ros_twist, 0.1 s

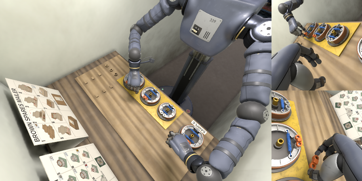R 472 -98 100, 0 0 -100, 64 77 0, 22, tips 15 21 124, 15 71 125, 6 44 67, -10 42 60, -22 41 54. L 565 272 144, 1 -24 -97, 44 87 -21, 31, tips 15 -24 124, 24 -70 125, 7 -70 126, -10 -40 66, -22 -39 60. Base. Camera 806 240 800, -39 -40 -83, -75 66 3

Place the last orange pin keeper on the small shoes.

right_twist: {linear: {x: -0.027, y: 0.228, z: 0.001}, angular: {x: -0.01, y: 0.00, z: 0.72}}
right_gripper: {position: 0.007}
right_thumb: {thumb_x: 0.000, thumb_y: 0.000, thumb_z: 0.000}
right_index: {index_x: 0.000, index_y: 0.000, index_z: 0.000}
right_middle: {middle_x: 0.000, middle_y: 0.000, middle_z: 0.000}
right_ring: {ring_x: 0.000, ring_y: 0.000, ring_z: 0.000}
right_little: {little_x: 0.000, little_y: 0.000, little_z: 0.000}
left_twist: {linear: {x: 0.000, y: 0.000, z: 0.000}, angular: {x: 0.00, y: 0.00, z: 0.00}}
left_gripper: {position: 0.031}
left_thumb: {thumb_x: 0.000, thumb_y: 0.000, thumb_z: 0.000}
left_index: {index_x: 0.000, index_y: 0.000, index_z: 0.000}
left_middle: {middle_x: 0.000, middle_y: 0.000, middle_z: 0.000}
left_ring: {ring_x: 0.000, ring_y: 0.000, ring_z: 0.000}
left_little: {little_x: 0.000, little_y: 0.000, little_z: 0.000}
cmd_vel: {linear: {x: 0.000, y: 0.000}, angular: {z: 0.00}}
